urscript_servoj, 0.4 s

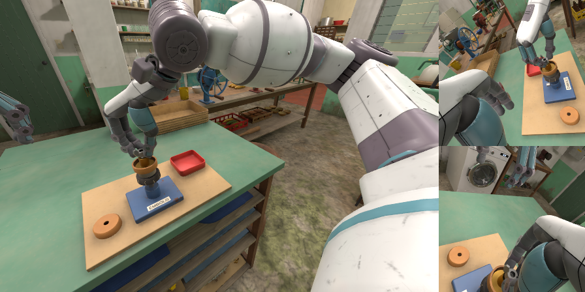R joints -21 112 80 133 88 -69 43, 590 -194 181, 1 -1 -100, 90 43 0, 11, tips 22 41 152, 30 75 154, 6 71 154. L joints 129 38 -64 101 105 -81 -10, 695 19 245, 0 0 -100, -23 97 0, 82, tips 21 -7 154, 30 -109 155, 6 -109 154. Torso joints 281. Base. Camera 237 -68 392, 56 -64 -52, -75 -66 0
servoj([-0.3713, 1.9516, 1.4019, 2.3194, 1.5366, -1.2030, 0.7459]) # right
rq_move(231) # right
set_thumb([0.022, 0.041, 0.152]) # right
set_index([0.030, 0.075, 0.154]) # right
set_middle([0.006, 0.071, 0.154]) # right
servoj([2.2499, 0.6578, -1.1127, 1.7602, 1.8319, -1.4062, -0.1772]) # left
rq_move(80) # left
set_thumb([0.021, -0.007, 0.154]) # left
set_index([0.030, -0.109, 0.155]) # left
set_middle([0.006, -0.109, 0.154]) # left
set_torso([0.281])
set_base([0.000, 0.000, 0.0000])

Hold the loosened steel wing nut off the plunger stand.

servoj([-0.3995, 1.9453, 1.4442, 2.2966, 1.5876, -1.1956, 0.6591]) # right
rq_move(255) # right
set_thumb([0.023, 0.054, 0.148]) # right
set_index([0.029, 0.065, 0.151]) # right
set_middle([0.006, 0.066, 0.152]) # right
servoj([2.2483, 0.6558, -1.1140, 1.7607, 1.8300, -1.4046, -0.1756]) # left
rq_move(79) # left
set_thumb([0.021, -0.006, 0.154]) # left
set_index([0.030, -0.109, 0.154]) # left
set_torso([0.282])
